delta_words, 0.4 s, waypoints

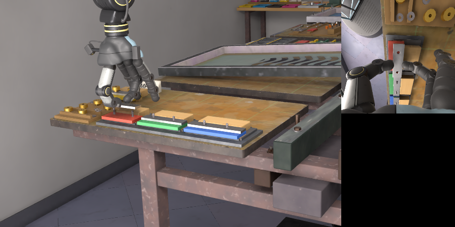R -145 377 1399, 0 100 0, 57 0 82, 18, tips 0 -22 157, 30 100 174, 0 19 160, -30 101 174. Base. Camera 431, -2 28 96, 100 6 0

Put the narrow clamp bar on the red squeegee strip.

R right 1 down 4 tipaway 1 close 15t500502499i500500500m500495497r500500500 B500500500
